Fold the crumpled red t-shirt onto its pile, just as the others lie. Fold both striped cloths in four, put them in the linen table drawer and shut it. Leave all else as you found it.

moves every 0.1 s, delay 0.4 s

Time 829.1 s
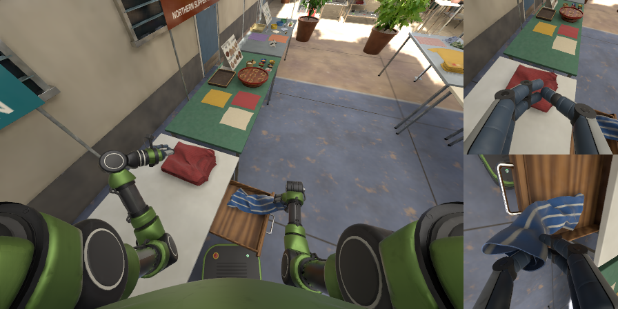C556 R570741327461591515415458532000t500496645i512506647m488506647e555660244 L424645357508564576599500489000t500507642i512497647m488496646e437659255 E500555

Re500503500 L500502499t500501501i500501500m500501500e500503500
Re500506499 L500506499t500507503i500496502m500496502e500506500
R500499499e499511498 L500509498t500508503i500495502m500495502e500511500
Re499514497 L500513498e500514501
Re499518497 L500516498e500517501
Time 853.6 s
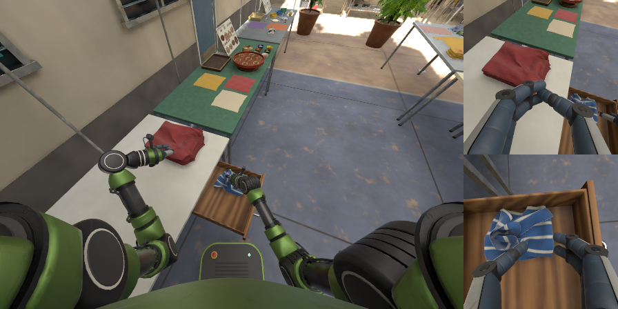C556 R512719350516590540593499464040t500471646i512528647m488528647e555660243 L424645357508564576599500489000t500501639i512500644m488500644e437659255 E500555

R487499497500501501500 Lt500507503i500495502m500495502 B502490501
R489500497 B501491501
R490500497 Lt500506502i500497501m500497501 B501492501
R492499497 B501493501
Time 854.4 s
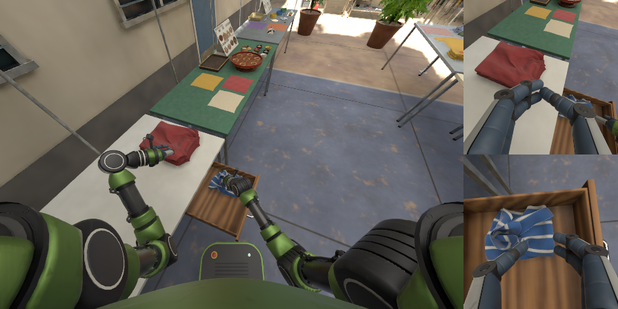C556 R503719348516591539593500463040t500471646i512528647m488528647e553660245 L424645357508564576599500489000t500507642i512495646m488495646e437659255 E500555

Lt500492495i500509495m500509495
Lt500498499i500503499m500503499
Lt500503502i500499501m500499501
Lt500508504i500495503m500495503
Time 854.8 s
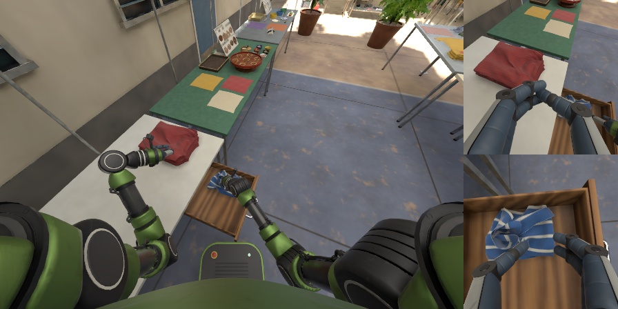C556 R501719348516591539593500463040t500471646i512528647m488528647e553660246 L424645357508564576599500489000t500500639i512501644m488501644e437659255 E500555

Lt500507503
hold
hold
Lt500495498i500504498m500504498
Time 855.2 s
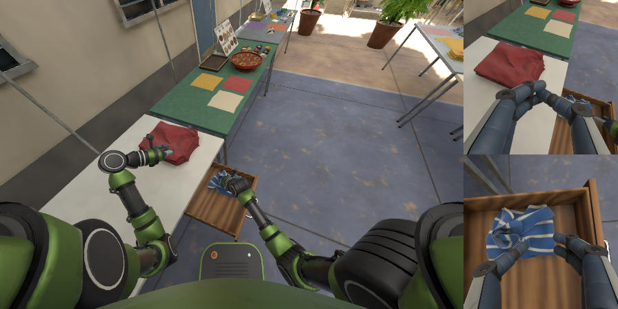C556 R501719348516591539593500463040t500471646i512528647m488528647e553660246 L424645357508564576599500489000t500502640i512499645m488499645e438659255 E500555

Lt500482491i500514492m500514492
Lt500473483i500523486m500523486
Lt500479487i500518489m500518489
Lt500489493i500512493m500512493
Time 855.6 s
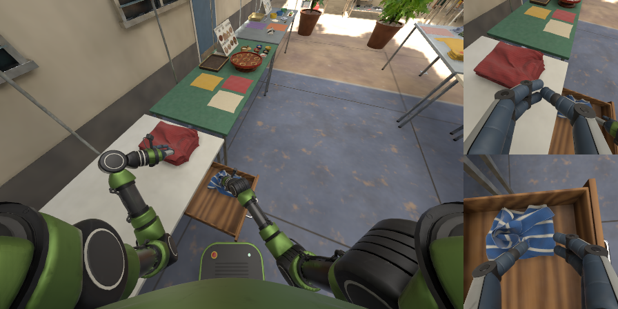C556 R501719348516591539593500463040t500471646i512528647m488528647e553660246 L424645357508564576599500489000t500508643i512496647m488496647e438659255 E500555

Lt500495497i500506497m500506497
L501502499t500501501i500501500m500501500
R501498499e500507500 L501507499t500506503i500497502m500497502e500507500
Re500514500 L501512499t500508503i500495502m500495502e500514501
Re500520499 L501517499e499520501
Re500523500 L501520499e499523501
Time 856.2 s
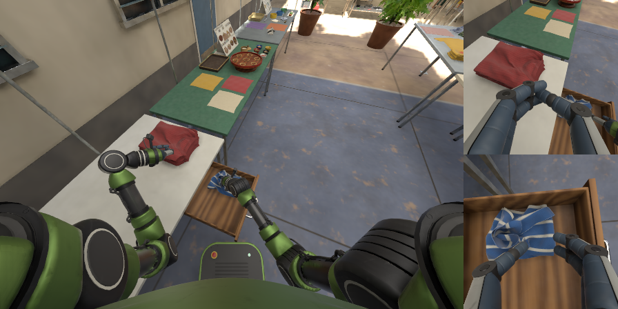C556 R501719348516591539593500463040t500471646i512528647m488528647e553660246 L424645357508564576599500489000t500501639i512500644m488500644e437659255 E500555

R500499500e500524500 L500522499e499524501
Re499524501 L500522499t500488494i500510495m500510495e500524501
Re499522501 L500520499t500477487i500519489m500519489e500522501
R500500499e499518501 L501517499t500475484i500522487m500522487e500518500
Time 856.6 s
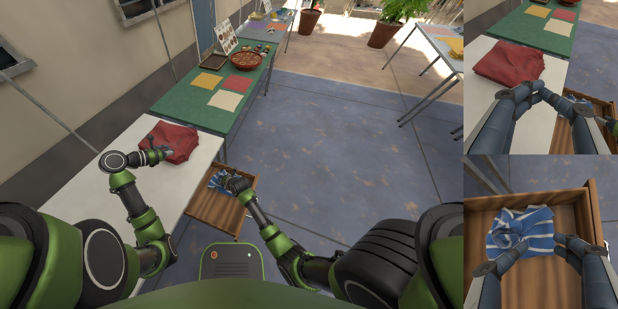C556 R501715348515591539593500463040t500471646i512528647m488528647e553660246 L424646357508564576599500489000t500506642i512496646m488496646e438659255 E500555

Re499513501 L501512499t500484491i500515492m500515492e500513500
Lt500492496i500509496m500509496
Lt500498499i500503499m500503499
Lt500503502i500499501m500499501
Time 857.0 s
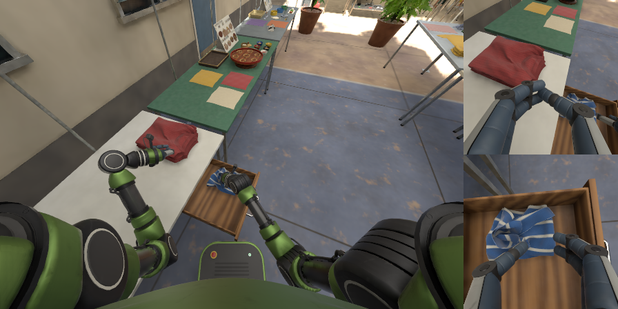C556 R501708348516591539593500463040t500471646i512528647m488528647e553660245 L424645357508564576599500489000t500502640i512499644m488499644e437659255 E500555

Lt500508504i500495503m500495503
hold
Lt500507502
hold
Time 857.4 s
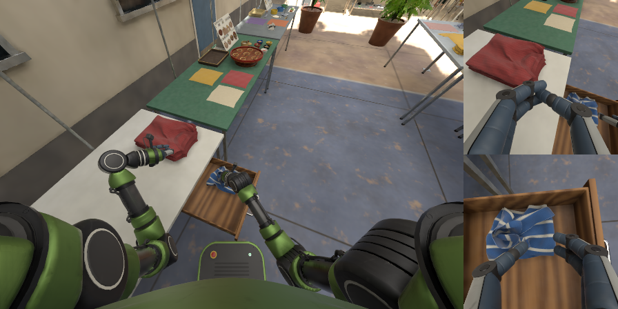C556 R501705348516591539593500463040t500471646i512528647m488528647e553660246 L424645357508564577599500489000t500501639i512500645m488500645e437659255 E500555

Rt500495500i500505500m500505500 Lt500494497i500505497m500505497
R500500500499498500500 Lt500481490i500515491m500515491
R499500501498495500500 Lt500473483i500523486m500523486
R498501502497492500500 Lt500480488i500517490m500517490
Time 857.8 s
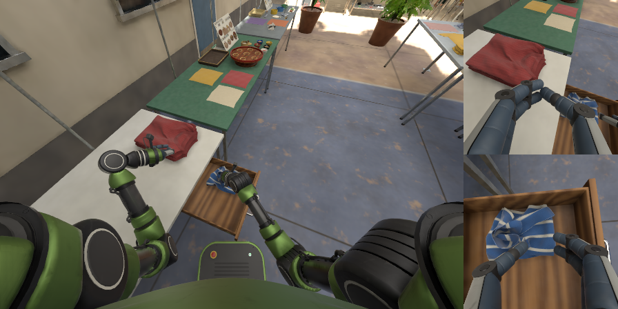C556 R501705348516591539593500463040t500471646i512528647m488528647e553660246 L424645357508564576599500489000t500508642i512496647m488496647e437659255 E500555

R497502503496488500500 Lt500489494i500511494m500511494
R496502504494485500500 Lt500496498i500505497m500505497
R495502505493482501500 Lt500501501i500501500m500501500
R494502506492481501500 Lt500507503i500496502m500496502
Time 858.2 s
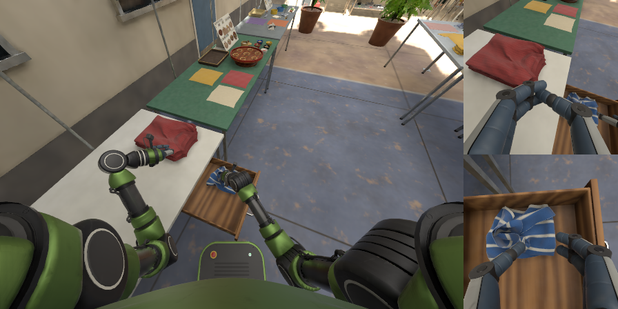C556 R500705348515591539594500466049t500467646i512532647m488532647e553660246 L424645357508564576599500489000t500500638i512501644m488501644e437659255 E500555

R493503506492480501500 Lt500508503i500495502m500495502
R493502507492480501500 Lt500507503i500496502m500496502
R493503506492480501500
R494503506492480501500 Lt500502501i500500501m500500501
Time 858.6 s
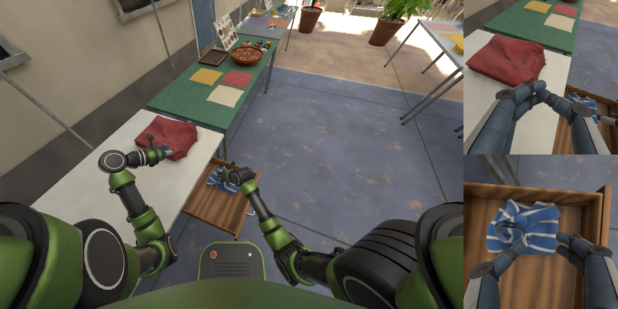C556 R499706350509593535598498481049t500466646i512532647m488533647e551659250 L424645357508564576599500489000t500502640i512499645m488499645e437659255 E500555

R494503506492480500500 Lt500487494i500511495m500511495
R494503506493480500500 Lt500476486i500520488m500520488
R493503506493480500500 Lt500475484i500521486m500521486
R493503506493479499500 Lt500485491i500514492m500514492
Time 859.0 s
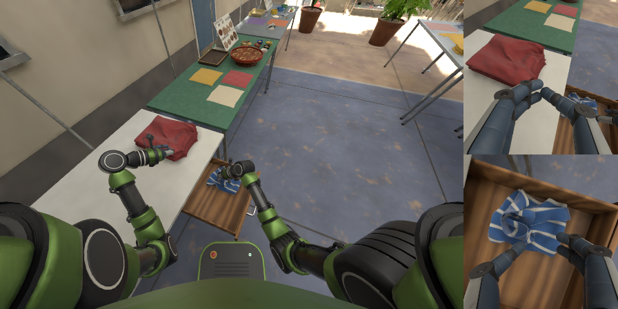C556 R496707352501596527600498503049t500466646i512532647m488533647e548658257 L424645357508564576599500489000t500508643i512495647m488495647e437659255 E500555

R493503505493479499500 Lt500493496i500508496m500508496
R493503505494479498500 Lt500499499i500503499m500503499
R494504504495480497500 Lt500504502i500498501m500498501
R494504504495480497500 Lt500508504i500495503m500495503
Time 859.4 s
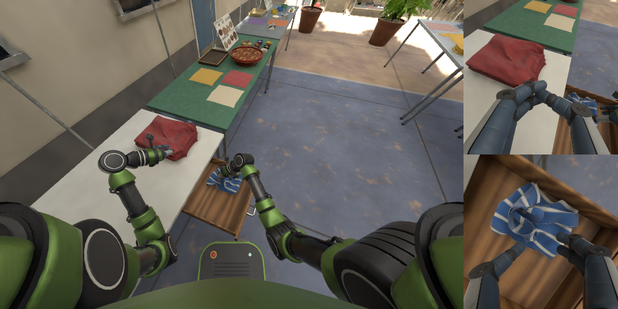C556 R494709354496598519597499525049t500466646i512532647m488533647e546656265 L424645357508564576599500489000t500500639i512501644m488501644e437659255 E500555

R494504504495479497500 Lt500507503
R493504504495479497500
R493504504495479497500 Li500498500m500498500
R493505504496479497500 Lt500493498i500506497m500506497
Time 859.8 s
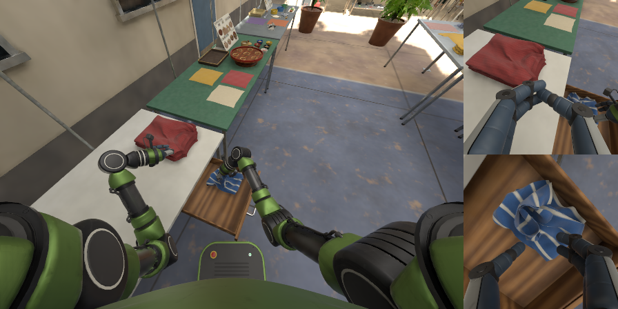C556 R492710355495599512588499547049t500466646i512532647m488533647e542653275 L424645357508564576599500489000t500502640i512499645m488499645e438659255 E500555

R494504504496480497500 Lt500481490i500516491m500516491
R494504503496481497500 Lt500473483i500523486m500523486
R495503502496484497500 Lt500480487i500518489m500518489
R496502502497488498500 Lt500489494i500511494m500511494
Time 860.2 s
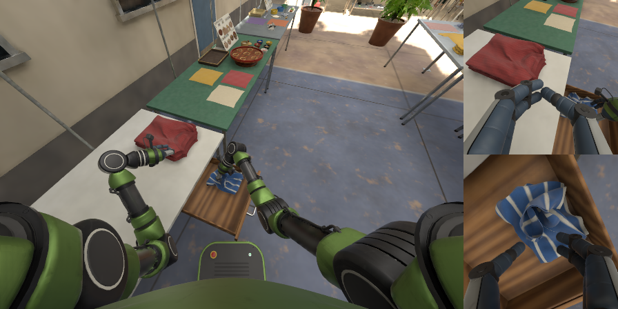C556 R489712356496600506576499566049t500466646i512532647m488533647e538649284 L424645357508564576599500489000t500508642i512496647m488496647e438659255 E500555

R498501501498491498500 Lt500495497i500505497m500505497
Lt500501501i500501500m500501500
Lt500507503i500496502m500496502
Lt500508503i500495502m500495502
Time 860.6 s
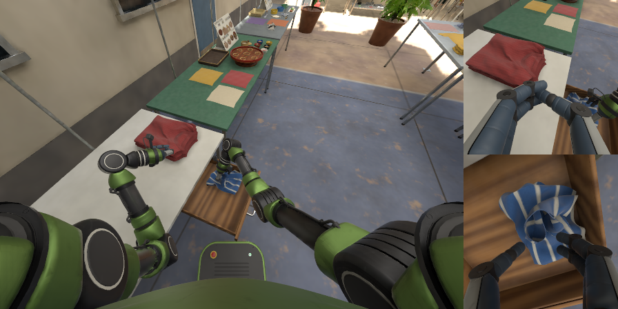C556 R488713358499600501561500579049t500466646i512532647m488533647e534643292 L424645357508564576599500489000t500500639i512501644m488501644e438659255 E500555

hold
hold
Lt500501501i500500501m500500501
R500500499 Lt500487494i500511495m500511495
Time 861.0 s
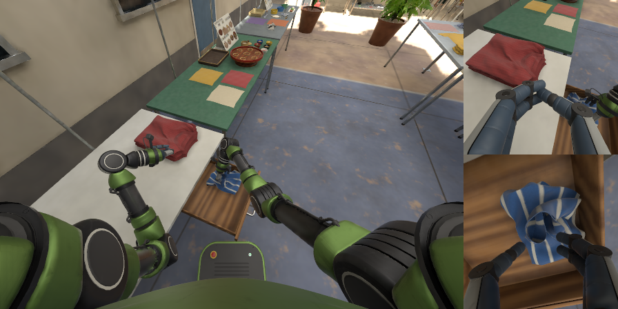C556 R487714358500600500556500583049t500466646i512532647m488533647e531640295 L424645357508564576599500489000t500503640i512498645m488498645e438659254 E500555

R500503499 Lt500476486i500520488m500520488
R500508498 Lt500476484i500521487m500521487
R500514498 Lt500485491i500514492m500514492
R499520498 Lt500493496i500508496m500508496
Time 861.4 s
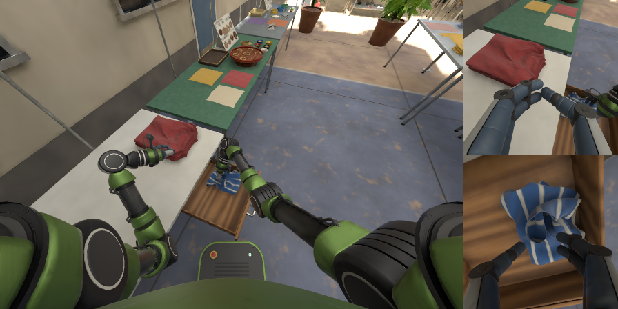C556 R487714358500600500556500583049t500466646i512532647m488533647e531640295 L424645357508564576599500489000t500508642i512496647m488496647e438659255 E500555

R499525498 Lt500499499i500503499m500503499
R499527498 Lt500504502i500498501m500498501
R500525498 Lt500508504i500495503m500495503
R500521498
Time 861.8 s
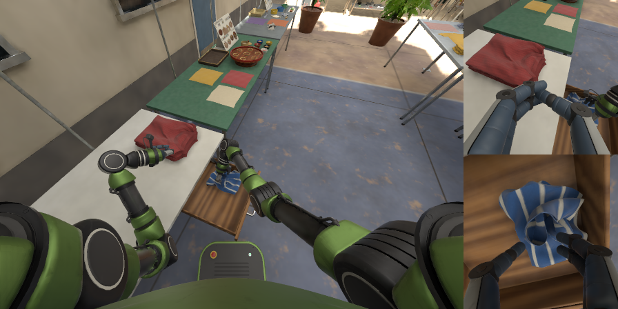C556 R487717358500600499556500583049t500466646i512532647m488533647e531640296 L424645357508564576599500489000t500500639i512501644m488501644e438659255 E500555

R501515499
R501509499
Lt500493497i500506497m500506497
Lt500481489i500515491m500515491
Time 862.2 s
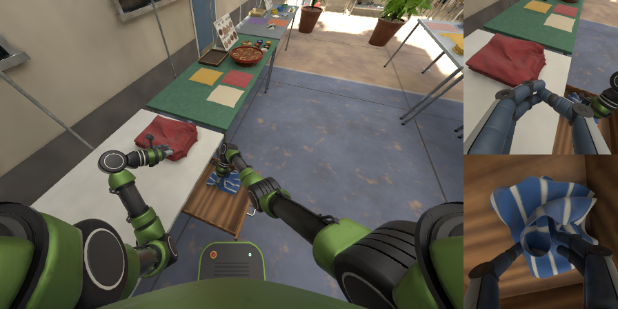C556 R486725357500600499556500583049t500466646i512532647m488533647e529637299 L424645357508564576599500489000t500504641i512498646m488498646e438659254 E500555

R501500499 Lt500473483i500522486m500522486
Ri500501500 Lt500480487i500517489m500517489
Lt500489494i500511494m500511494
Lt500496498i500506498m500506498
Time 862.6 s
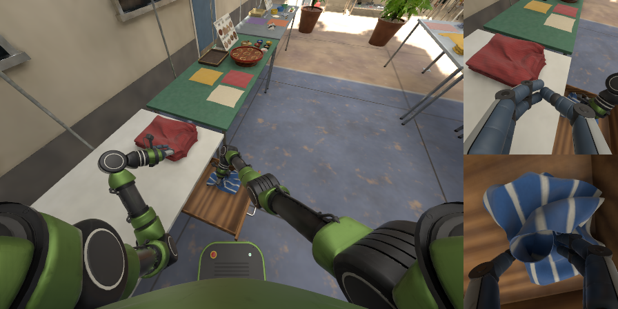C556 R486728357500600500556500583049t500466646i512532647m488533647e528634301 L424645357508564576599500489000t500506642i512498646m488498646e438659254 E500555

Lt500501501i500501500m500501500
Rt500506500i500495500m500495500 Lt500507503i500496502m500496502
Lt500507503i500496502m500496502
Rt500506500i500495500m500495500 Lt500507503i500496502m500496502
Rt500506500i500494500m500495500
Rt500506500i500494500m500495500
Rt500506500i500494500m500495500 Lt500492496i500507496m500507496
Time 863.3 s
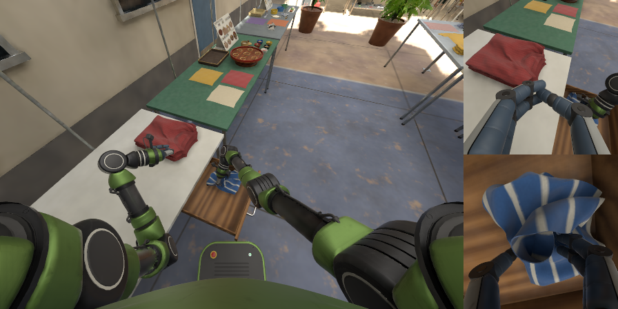C556 R486728358500600500556500583047t500468646i512532647m488532647e528634302 L424645357508564576599500489000t500502640i512499645m488499645e438659255 E500555

Rt500506500i500494500m500495500 Lt500480489i500517491m500517491
Rt500506500i500494500m500495500 Lt500473483i500523486m500523486
Rt500506500i500494500m500495500 Lt500481488i500517490m500517490
Rt500506500i500494500m500495500 Lt500490494i500510494m500510494
